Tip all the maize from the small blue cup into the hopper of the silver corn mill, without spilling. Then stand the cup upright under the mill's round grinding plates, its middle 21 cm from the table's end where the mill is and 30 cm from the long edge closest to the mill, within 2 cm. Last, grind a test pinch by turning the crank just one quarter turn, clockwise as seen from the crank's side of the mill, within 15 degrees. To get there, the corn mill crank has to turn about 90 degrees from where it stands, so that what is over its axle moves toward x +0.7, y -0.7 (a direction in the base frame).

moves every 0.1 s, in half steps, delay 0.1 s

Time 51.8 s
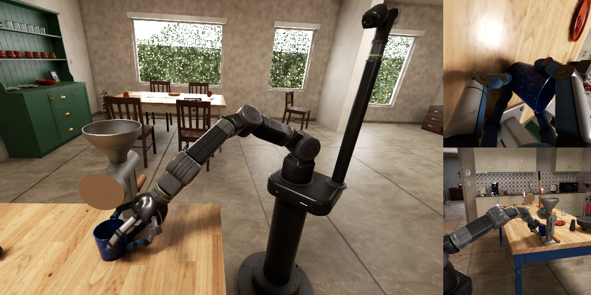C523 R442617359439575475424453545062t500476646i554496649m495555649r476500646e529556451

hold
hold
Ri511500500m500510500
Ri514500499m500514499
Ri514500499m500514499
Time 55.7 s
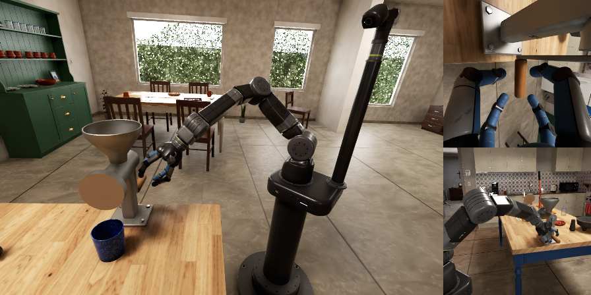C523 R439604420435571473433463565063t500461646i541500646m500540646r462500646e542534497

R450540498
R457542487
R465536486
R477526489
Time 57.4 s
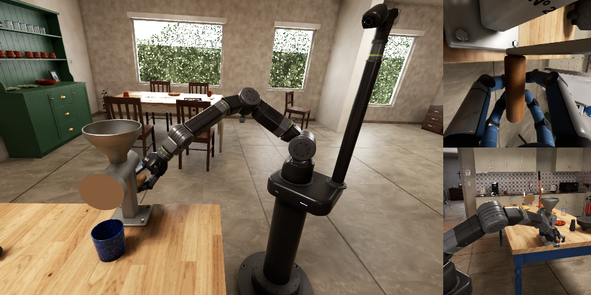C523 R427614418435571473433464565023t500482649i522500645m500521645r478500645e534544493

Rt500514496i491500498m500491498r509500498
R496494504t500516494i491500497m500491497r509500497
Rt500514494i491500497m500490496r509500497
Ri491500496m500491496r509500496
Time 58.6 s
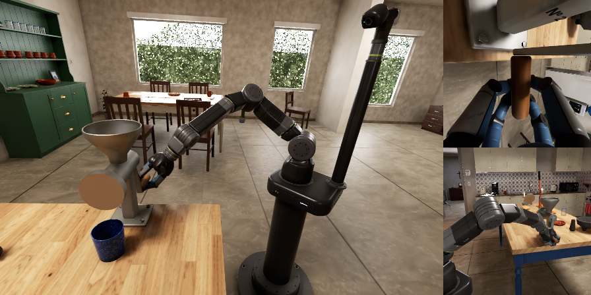C523 R435614419437573474433465566002t500491648i514504645m503509643r493500642e538539495

R578444505500502496500
R572436502500502496500r510500494
R566426503500502496500e554458520
R556416502500502496500r511501493e550462518
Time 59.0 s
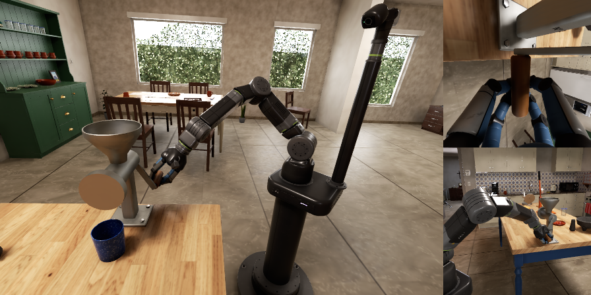C523 R449607420441577476431469566005t500490648i515506646m502511644r493500642e548529498

R548410501500502498500
R542386501500502498500
R532380500500502498500
R514400498
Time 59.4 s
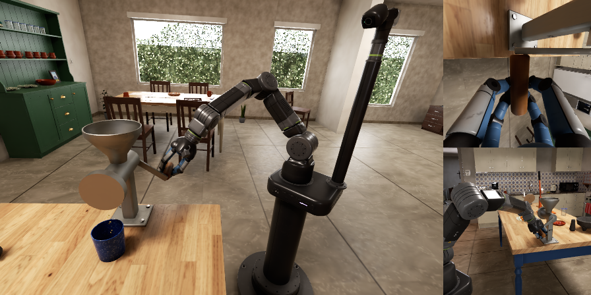C523 R459595421445581477430471565009t500486650i513505645m501511645r492497643e555524501

R498414496498504500500
R492426497498504500500
R490432497
R486452496
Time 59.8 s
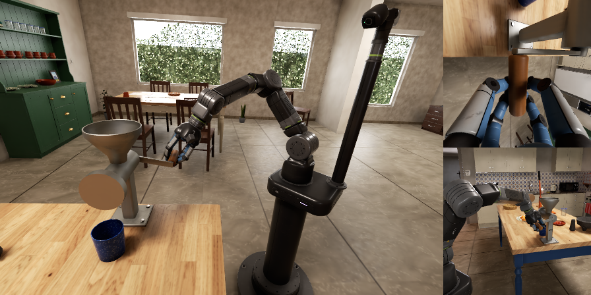C523 R462584421448582477429473565009t500485650i512505645m499510644r493496643e557524502

hold
hold
hold
hold
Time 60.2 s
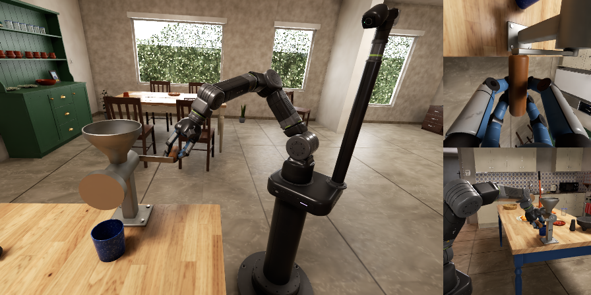C523 R462583421448583477429473565008t500485650i511505644m499510644r493496642e557524502

hold
R492486499t500514494i491497495m500488493r510503494
R500498500t500506498i496498498m500495497r504502498
R502500500t500499500i501500500m500501500r499500500
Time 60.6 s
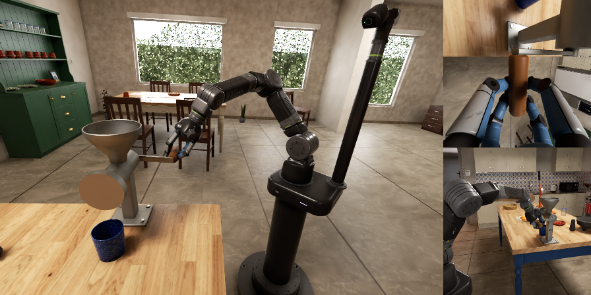C523 R462583421447582477429473565008t500485650i511505645m499510644r493497642e558523502

Rt500498500r498500500
Rt500498500i501499500m499501500r497500501
R502496500t500498499i502499499m499501499r497500500
R506490503t500496499i504499499m499504499r495500500
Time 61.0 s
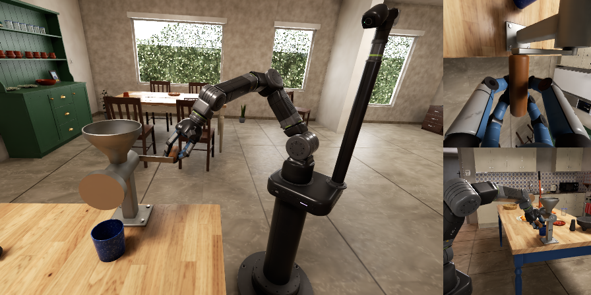C523 R462583421446581477430472566014t500482650i514506645m500512645r491497643e558523502

R513480506t500489498i513496501m499513501r487502502
R525462511t500484497i520496501m500521501r479503503
R536446516t500481495i526495500m500527500r472504502
R545434527t500485498i528494498m500528498r469504500
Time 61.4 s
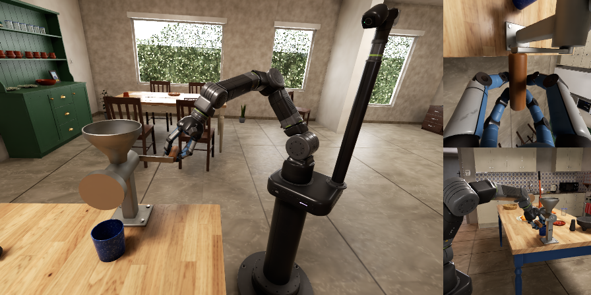C523 R465578422446581477430472566045t500469647i530503646m500530646r474498646e562521503

R546432535t500492500i514497500m500517499r480502500
R544434539t500498501i501500501m500502501r496500500
R538440538t500501501i493501502m500493502r506499501
R529456531i493501501
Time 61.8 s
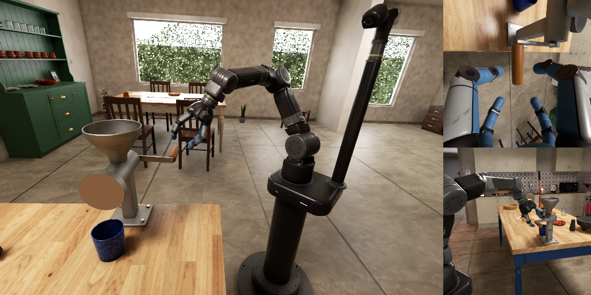C523 R473565428446581477430472566074t500458646i546499646m500548646r453501646e571519509

R520470522m500495500
Rr502500500
R504494502
hold
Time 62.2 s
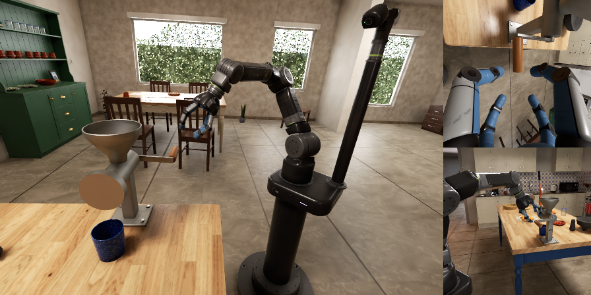C523 R477560432446581477430472566067t500459647i541500647m500542646r458500647e573520512

R500500500
hold
hold
hold
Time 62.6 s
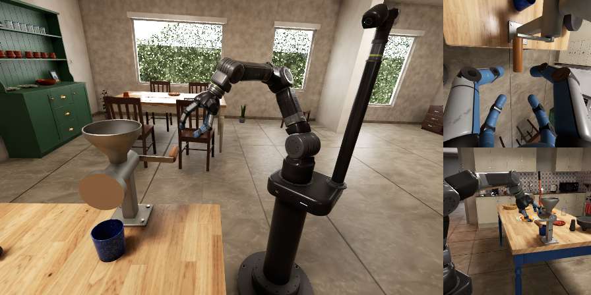C523 R477560432446581477430472566066t500459647i541500647m500542646r458500647e573520512

hold
hold
hold
hold
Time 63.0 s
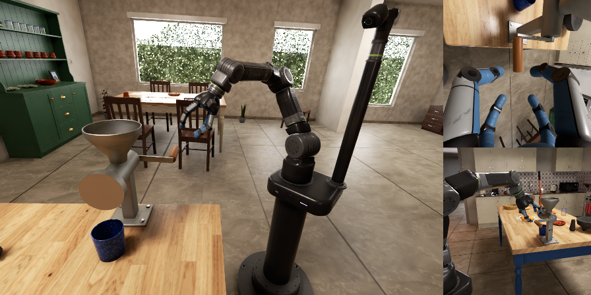C523 R477560432446581477430472566066t500459647i541500647m500542646r458500647e573520512

done
